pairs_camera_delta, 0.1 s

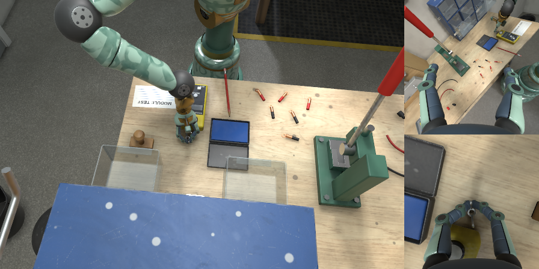R -37 16 838, 8 78 62, -97 20 -13, 0, tips 0 -5 96, 0 3 96. L 355 -345 635, -50 85 19, -58 -49 66, 83, tips 0 50 96, 0 -49 97. Camera 775, 3 -45 -89

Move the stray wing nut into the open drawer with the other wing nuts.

R: position x=+0 y=-5 z=-18 rotation rx=+0.1 ry=+0.2 rz=+0.5 thumb thumb_x=+0 thumb_y=+14 thumb_z=-8 index index_x=+0 index_y=-20 index_z=-13 | L: position x=+0 y=+0 z=+0 rotation rx=-0.1 ry=+0.0 rz=+0.0
